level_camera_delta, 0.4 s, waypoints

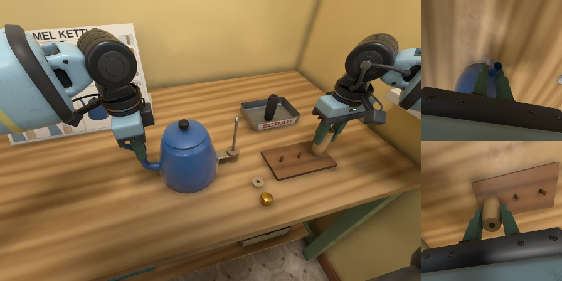R 298 356 366, 0 100 0, -96 0 -27, 31. L -158 331 297, 0 100 -1, -31 1 95, 14. Camera 1231, 0 71 71, 100 0 0

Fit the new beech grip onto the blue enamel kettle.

R500483500500501500469 L500499500500500500496
